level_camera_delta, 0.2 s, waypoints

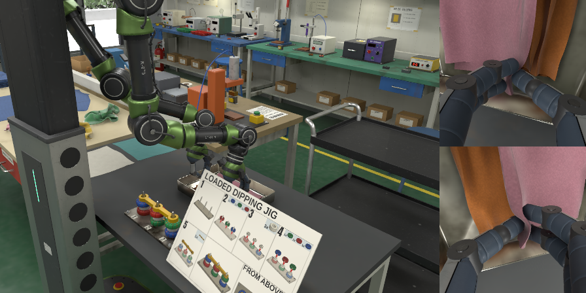R 81 757 1270, 18 97 17, 70 -25 66, 0, tips 0 3 143, 12 17 146, -12 17 146. L -55 753 1413, 18 97 18, -70 25 -67, 0, tips 0 8 145, 12 -3 148, -12 -13 145. Base. Camera 814, 1 41 91, 100 -2 0

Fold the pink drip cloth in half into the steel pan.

R495504496500499501500t500503499i500497499m500495498 L496505497499499501501t500492497i500508496m500500500 B500500500
